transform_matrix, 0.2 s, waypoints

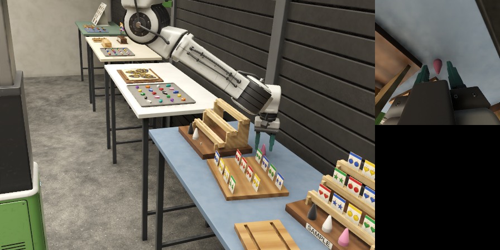R 850 79 39, 0 0 -100, 86 -51 1, 46. Base. Camera 50 -1043 671, 35 86 -38, 93 -36 5
matrix: 0.506 0.862 0.005 0.850 0.862 -0.506 -0.003 0.079 0.000 0.006 -1.000 0.039; gripper: 0.046
base: 0.000 0.000 0.000

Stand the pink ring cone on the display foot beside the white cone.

matrix: 0.507 0.862 0.007 0.850 0.862 -0.507 -0.003 0.079 0.001 0.008 -1.000 0.021
